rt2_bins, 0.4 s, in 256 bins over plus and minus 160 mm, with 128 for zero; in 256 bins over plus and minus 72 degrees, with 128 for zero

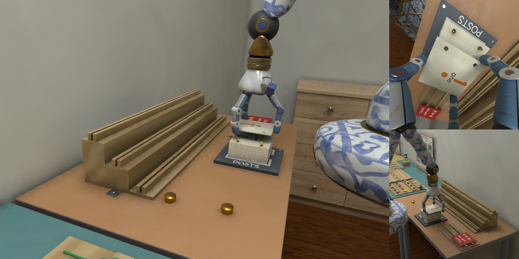R 388 -27 85, 0 -1 -100, 100 1 0, 112, tips 0 -65 147, 55 30 146, -56 31 146. Base. Camera 277 701 301, 34 -89 -31, -93 -37 5

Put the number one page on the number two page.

0 128 134 129 128 128 128 81 128 128 128 128 129 128 128 128 128 128 128 128
